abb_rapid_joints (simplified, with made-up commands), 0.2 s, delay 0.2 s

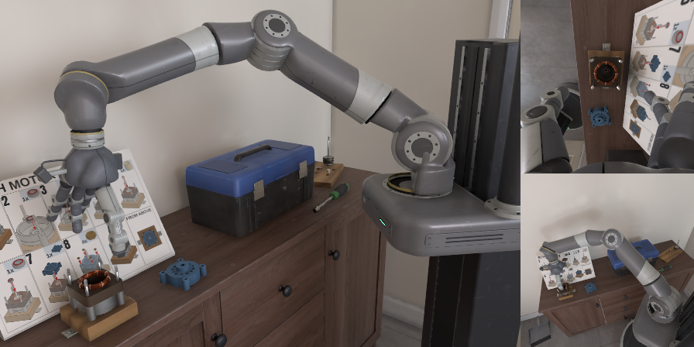R joints 20 52 50 68 -62 85 49, 744 91 180, 5 5 -100, 69 -72 0, 135, tips 0 -81 176, 30 125 157, 0 78 179, -30 124 157. Torso joints 724. Base. Camera 473 915 555, -7 -95 -31, -100 8 -3
MoveAbsJ [19.8,52.4,49.7,68.4,-61.6,84.7,48.7], v10, fine, tool0;
g_MoveTo 135.0;
Set_thumb [0.0,-80.6,176.5];
Set_index [30.3,124.6,157.1];
Set_middle [0.0,77.7,178.6];
Set_ring [-30.3,124.3,157.4];
Set_torso [723.7];
Set_base [0.0,0.0,0.0];

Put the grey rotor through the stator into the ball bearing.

MoveAbsJ [38.0,39.5,56.4,88.6,-54.3,72.5,58.2], v500, fine, tool0;
g_MoveTo 106.4;
Set_thumb [0.0,-69.2,176.1];
Set_index [30.3,124.3,157.3];
Set_middle [0.0,58.3,178.0];
Set_ring [-30.3,124.5,157.3];
